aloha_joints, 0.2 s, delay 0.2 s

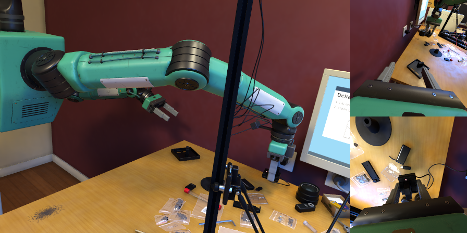R joints -52 112 17 59 -57 67 -125, 512 -782 75, 0 1 -100, 99 17 0, 43. L joints 59 1 -73 89 -127 38 5, 552 -299 133, 22 -88 -41, -97 -24 0, 74. Torso joints 511. Camera -332 -1020 509, 74 59 -31, 64 -76 9
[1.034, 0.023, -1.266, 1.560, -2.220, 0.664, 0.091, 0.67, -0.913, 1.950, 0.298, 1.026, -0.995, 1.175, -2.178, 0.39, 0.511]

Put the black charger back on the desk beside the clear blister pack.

[1.034, 0.024, -1.266, 1.561, -2.220, 0.664, 0.091, 0.67, -1.108, 1.956, 0.381, 0.877, -0.906, 1.145, -2.466, 0.31, 0.511]
